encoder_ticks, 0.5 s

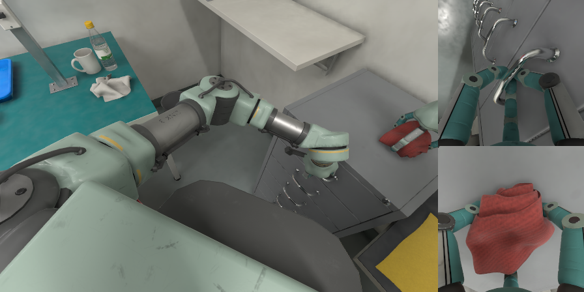R joints 83 36 -82 55 -132 109 79, 628 -351 866, 0 0 -100, 10 100 0, 70, tips 0 -47 147, 36 21 147, -35 20 147. L joints 74 -2 -100 85 -149 81 99, 494 -151 758, 32 -21 -92, 87 45 19, 7, tips 0 10 147, 11 -6 147, -10 -6 147. Torso joints 319. Base. Camera 92 27 1342, 51 23 -83, 41 -91 0
2992,2463,1117,2679,546,3290,2949,70,0,-47,147,36,21,147,-35,20,147,2886,2023,910,3019,351,2967,3172,7,0,10,147,11,-6,147,-10,-6,147,319,0,0,2048

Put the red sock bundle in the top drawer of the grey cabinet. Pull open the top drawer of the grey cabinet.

2992,2465,1117,2686,545,3291,2953,0,0,-17,139,2,1,134,-1,1,134,2888,2050,898,3096,320,2991,3213,0,0,-6,139,-9,5,135,10,5,135,319,0,0,2048
